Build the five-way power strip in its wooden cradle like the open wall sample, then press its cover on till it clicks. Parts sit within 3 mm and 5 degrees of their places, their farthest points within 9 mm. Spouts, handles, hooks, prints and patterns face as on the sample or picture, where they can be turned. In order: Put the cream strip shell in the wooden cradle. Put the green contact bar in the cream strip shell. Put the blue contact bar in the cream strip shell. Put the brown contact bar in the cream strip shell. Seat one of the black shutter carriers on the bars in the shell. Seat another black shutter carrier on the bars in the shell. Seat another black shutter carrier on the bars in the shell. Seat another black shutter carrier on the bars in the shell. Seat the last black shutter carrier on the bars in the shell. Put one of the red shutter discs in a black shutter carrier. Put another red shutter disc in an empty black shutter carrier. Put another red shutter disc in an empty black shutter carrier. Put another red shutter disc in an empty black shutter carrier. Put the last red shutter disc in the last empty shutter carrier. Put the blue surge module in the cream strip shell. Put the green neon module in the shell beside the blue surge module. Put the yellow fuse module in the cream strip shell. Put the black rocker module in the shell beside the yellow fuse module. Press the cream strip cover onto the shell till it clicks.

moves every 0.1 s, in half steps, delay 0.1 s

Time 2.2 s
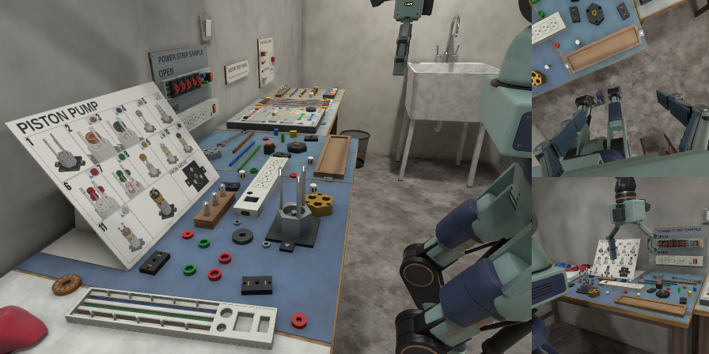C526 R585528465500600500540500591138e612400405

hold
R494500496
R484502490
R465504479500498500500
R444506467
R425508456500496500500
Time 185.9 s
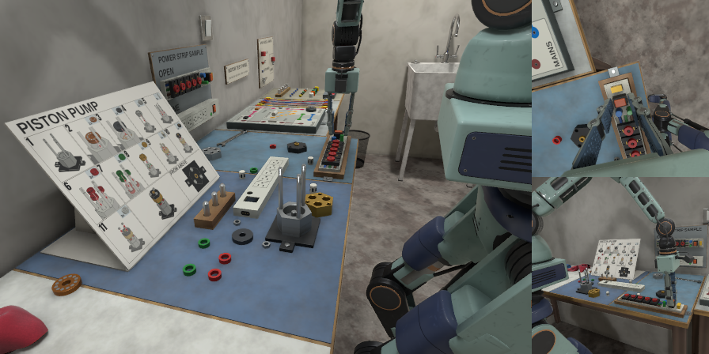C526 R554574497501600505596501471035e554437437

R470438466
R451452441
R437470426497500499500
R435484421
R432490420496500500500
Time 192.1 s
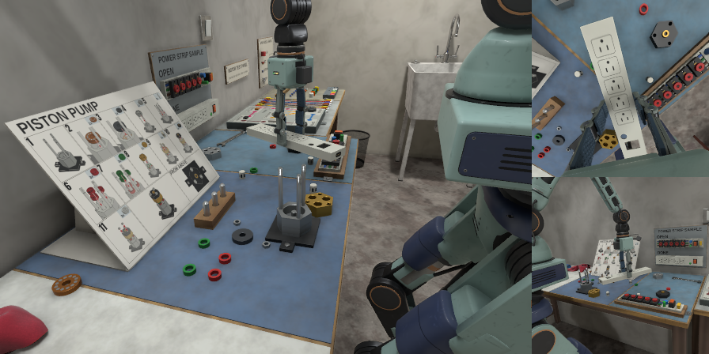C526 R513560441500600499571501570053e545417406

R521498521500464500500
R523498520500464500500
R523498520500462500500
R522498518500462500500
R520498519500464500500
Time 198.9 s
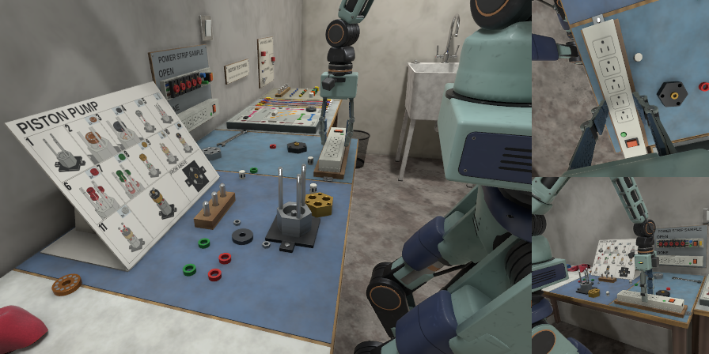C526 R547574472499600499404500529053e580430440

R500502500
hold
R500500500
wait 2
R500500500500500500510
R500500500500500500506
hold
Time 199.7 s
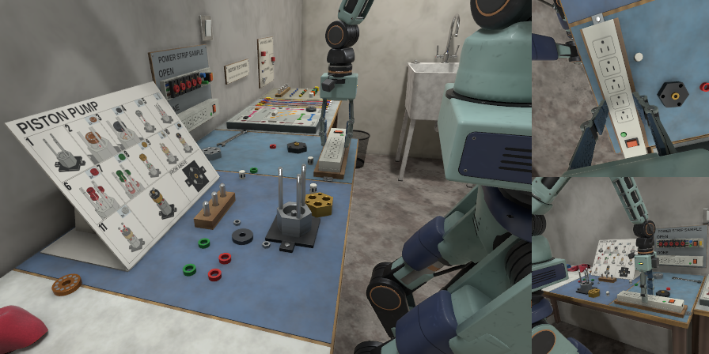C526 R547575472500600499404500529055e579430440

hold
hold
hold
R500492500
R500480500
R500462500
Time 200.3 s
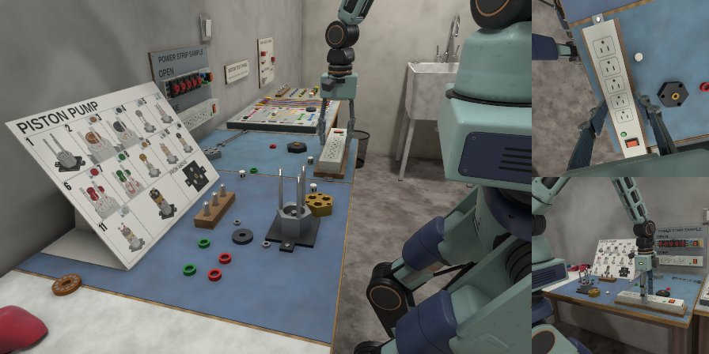C526 R547575472500600499404500529060e579430440

R500444500498500501531
R497426504
R497416508
R493418517
R491428522
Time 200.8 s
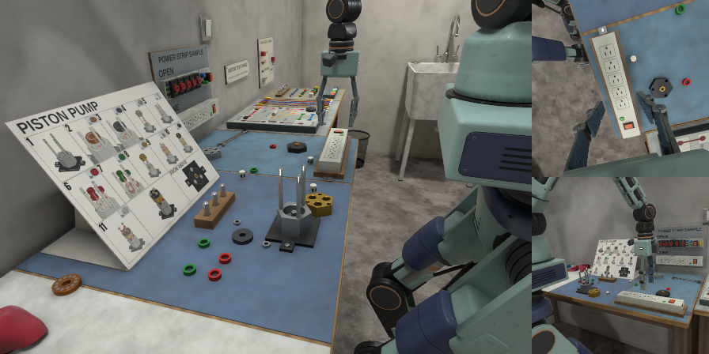C526 R547558473499600499404499529078e585421431

R490444525
R493458521
R494474516
R496484511
R498492505
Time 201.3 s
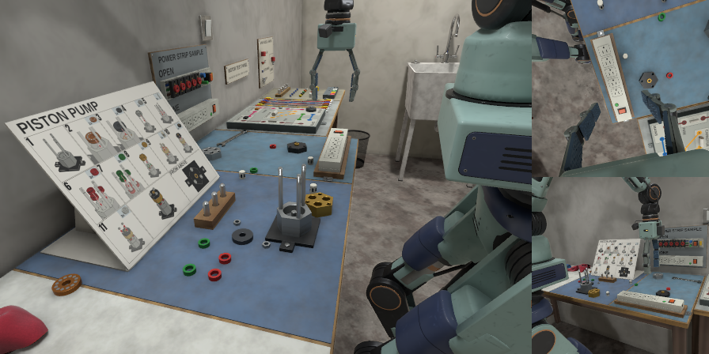C526 R545544478499600499404500529091e586417427

hold
hold
hold
hold
hold
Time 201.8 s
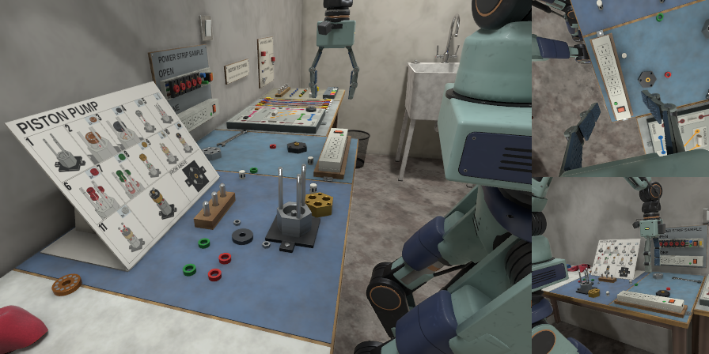C526 R545543479499600499404500529091e586417426

hold
hold
hold
hold
hold
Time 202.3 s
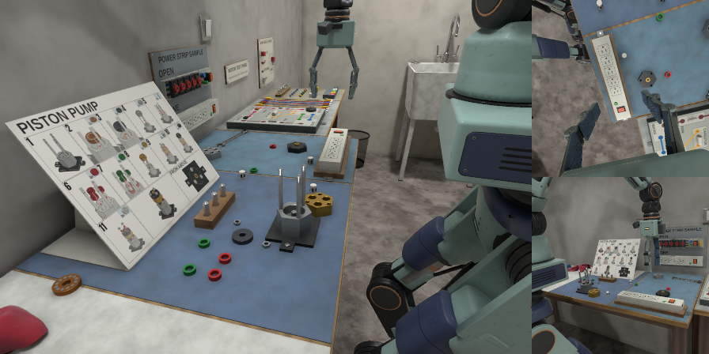C526 R545543479499600499404500529091e586417426

done
